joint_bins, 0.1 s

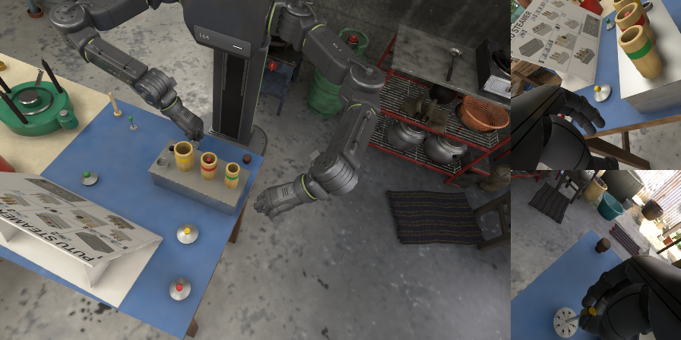R joints 81 33 -92 111 89 -50 -15, 418 22 67, 0 0 -100, 0 100 0, 5, tips 13 30 104, 20 48 105, 5 47 105, -8 33 51, -17 33 47. L joints 94 52 -93 63 123 -70 -61, 605 320 152, 0 0 -100, -42 91 0, 32, tips 13 -17 105, 20 -62 105, 5 -62 105, -8 -34 56, -18 -33 50. Torso joints 635. Base. Camera 929 285 805, -53 -5 -84, -30 94 14

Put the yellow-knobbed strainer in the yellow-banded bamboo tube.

137 128 131 128 137 123 129 0 128 128 128 128 128 128 128 128 128 128 128 127 128 128 128 128 128 128 128 128 128 128 102 128 128 128 128 128 128 128 128 128 128 128 128 128 128 128 128 128 128 128
